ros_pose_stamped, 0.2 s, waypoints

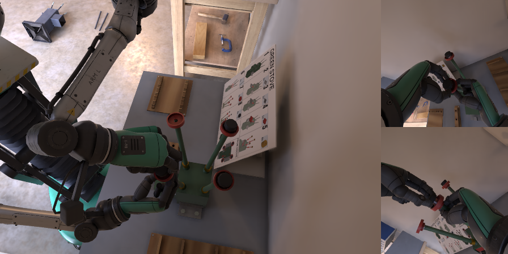R 494 113 347, -8 98 18, 99 6 8, 0, tips 16 47 121, 23 52 125, 6 44 122, -10 43 56, -22 42 51. L 492 88 402, 7 18 -98, -75 -64 -17, 25, tips 15 -27 124, 24 -68 125, 7 -66 125, -10 -40 66, -21 -39 60. Base. Camera 633 -29 883, -26 42 -87, 84 55 2
right_pose: {position: {x: 0.4936, y: 0.1130, z: 0.3467}, orientation: {x: -0.414, y: -0.487, z: -0.544, w: 0.543}}
right_gripper: {position: 0.0000}
right_thumb: {thumb_x: 0.0163, thumb_y: 0.0470, thumb_z: 0.1213}
right_index: {index_x: 0.0232, index_y: 0.0524, index_z: 0.1248}
right_middle: {middle_x: 0.0056, middle_y: 0.0441, middle_z: 0.1219}
right_ring: {ring_x: -0.0100, ring_y: 0.0434, ring_z: 0.0556}
right_little: {little_x: -0.0218, little_y: 0.0416, little_z: 0.0510}
left_pose: {position: {x: 0.4920, y: 0.0879, z: 0.4022}, orientation: {x: -0.907, y: 0.410, z: 0.007, w: 0.098}}
left_gripper: {position: 0.0250}
left_thumb: {thumb_x: 0.0150, thumb_y: -0.0268, thumb_z: 0.1240}
left_index: {index_x: 0.0237, index_y: -0.0677, index_z: 0.1252}
left_middle: {middle_x: 0.0068, middle_y: -0.0658, middle_z: 0.1255}
left_ring: {ring_x: -0.0098, ring_y: -0.0402, ring_z: 0.0657}
left_little: {little_x: -0.0214, little_y: -0.0387, little_z: 0.0598}
base: {forward: 0.0000, left: 0.0000, turn_left: 0.000}

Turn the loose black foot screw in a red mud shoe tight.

right_pose: {position: {x: 0.4965, y: 0.1037, z: 0.3447}, orientation: {x: -0.417, y: -0.485, z: -0.546, w: 0.542}}
right_thumb: {thumb_x: 0.0209, thumb_y: 0.0798, thumb_z: 0.1002}
right_index: {index_x: 0.0176, index_y: 0.0286, index_z: 0.1116}
right_middle: {middle_x: 0.0045, middle_y: 0.0344, middle_z: 0.1157}
right_ring: {ring_x: -0.0102, ring_y: 0.0437, ring_z: 0.0553}
right_little: {little_x: -0.0211, little_y: 0.0408, little_z: 0.0518}
left_pose: {position: {x: 0.4935, y: 0.0858, z: 0.4024}, orientation: {x: -0.867, y: 0.488, z: 0.016, w: 0.100}}
left_gripper: {position: 0.0221}
left_thumb: {thumb_x: 0.0155, thumb_y: -0.0332, thumb_z: 0.1230}
left_index: {index_x: 0.0235, index_y: -0.0656, index_z: 0.1249}
left_middle: {middle_x: 0.0058, middle_y: -0.0622, middle_z: 0.1240}
left_ring: {ring_x: -0.0099, ring_y: -0.0401, ring_z: 0.0647}
left_little: {little_x: -0.0212, little_y: -0.0386, little_z: 0.0598}
base: {forward: -0.0001, left: 0.0001, turn_left: 0.000}
